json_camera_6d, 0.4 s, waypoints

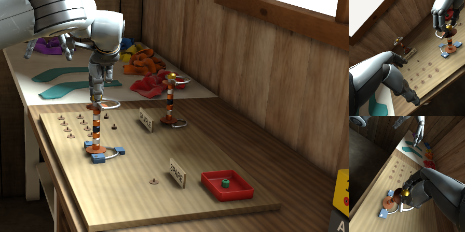R -202 -58 1514, -7 95 31, -18 -32 93, 18, tips 16 30 123, 25 65 125, 6 65 125, -13 41 59. L -365 -177 1687, -7 95 31, -97 0 -24, 96, tips 17 13 122, 29 -106 123, 6 -107 125, -18 -107 121. Base. Camera 630, 7 -95 -32
{"right": {"position": [-0.202, -0.058, 1.514], "rotation": [-0.982, -0.009, -0.190, -0.177, -0.317, 0.932], "gripper": 0.018, "thumb": [0.016, 0.030, 0.123], "index": [0.025, 0.065, 0.125], "middle": [0.006, 0.065, 0.125], "ring": [-0.013, 0.041, 0.059]}, "left": {"position": [-0.365, -0.177, 1.687], "rotation": [0.232, 0.321, -0.918, -0.970, 0.004, -0.244], "gripper": 0.096, "thumb": [0.017, 0.013, 0.122], "index": [0.029, -0.106, 0.123], "middle": [0.006, -0.107, 0.125], "ring": [-0.018, -0.107, 0.121]}, "base": [0.000, 0.000, 0.000]}

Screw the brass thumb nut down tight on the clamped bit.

{"right": {"position": [-0.204, -0.058, 1.514], "rotation": [-0.944, -0.162, 0.288, 0.323, -0.271, 0.907], "gripper": 0.003, "thumb": [0.018, 0.044, 0.120], "index": [0.024, 0.057, 0.123], "middle": [0.006, 0.059, 0.123], "ring": [-0.013, 0.042, 0.056]}, "left": {"position": [-0.365, -0.177, 1.687], "rotation": [0.232, 0.322, -0.918, -0.970, 0.008, -0.242], "gripper": 0.096, "thumb": [0.017, 0.013, 0.122], "index": [0.029, -0.106, 0.123], "middle": [0.006, -0.107, 0.125], "ring": [-0.018, -0.107, 0.121]}, "base": [0.000, 0.000, 0.000]}
